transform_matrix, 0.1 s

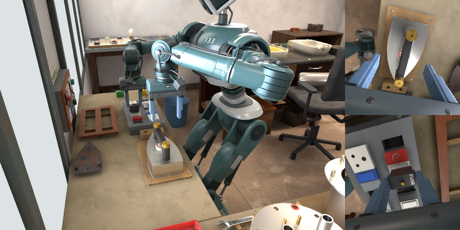R 425 -46 99, 2 -1 -100, 99 -12 2, 44. L 399 297 195, 0 0 -100, 99 -11 0, 75. Base. Camera 649 979 560, -33 -83 -45, -93 37 0
right matrix: 0.118 0.993 0.018 0.425 0.993 -0.118 -0.006 -0.046 -0.003 0.018 -1.000 0.099; gripper: 0.044
left matrix: 0.113 0.994 0.001 0.399 0.994 -0.113 0.004 0.297 0.004 0.001 -1.000 0.195; gripper: 0.075
base: 0.000 0.000 0.000

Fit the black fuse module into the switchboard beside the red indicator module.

right matrix: 0.110 0.994 0.018 0.424 0.994 -0.110 -0.005 -0.006 -0.003 0.018 -1.000 0.097; gripper: 0.036
left matrix: 0.113 0.994 0.001 0.400 0.994 -0.113 0.003 0.296 0.003 0.001 -1.000 0.195
